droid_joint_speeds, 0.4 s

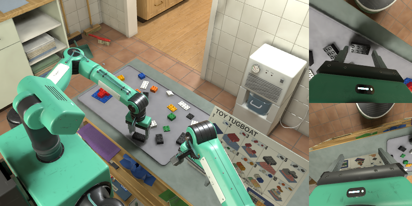R joints 100 65 -77 131 -72 103 -111, 405 -278 255, 0 0 -100, 0 100 0, 110. L joints 87 35 -100 116 82 -81 103, 484 107 41, 0 0 -100, -37 93 0, 76. Torso joints 595. Base. Camera -74 -566 1158, 49 50 -72, 72 -69 1

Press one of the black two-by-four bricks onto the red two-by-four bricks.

[0.00, 0.00, 0.00, 0.00, 0.00, 0.00, 0.00, 0.00, -0.05, -0.01, -0.02, -0.02, -0.06, 0.03, 0.00, 0.31, 0.000, 0.000, 0.000, 0.000]
